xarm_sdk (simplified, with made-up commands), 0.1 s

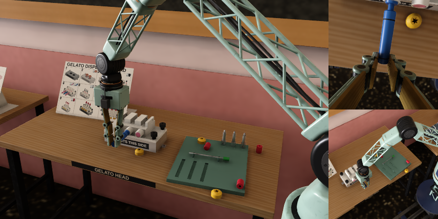R 820 -325 103, 0 1 -100, -100 2 0, 22. Base. Camera 207 712 765, 32 -86 -40, -93 -36 2
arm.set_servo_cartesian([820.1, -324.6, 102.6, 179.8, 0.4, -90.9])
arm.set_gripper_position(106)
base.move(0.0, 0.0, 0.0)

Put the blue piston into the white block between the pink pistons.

arm.set_servo_cartesian([820.0, -347.6, 102.6, 180.0, 0.1, -91.0])
arm.set_gripper_position(61)
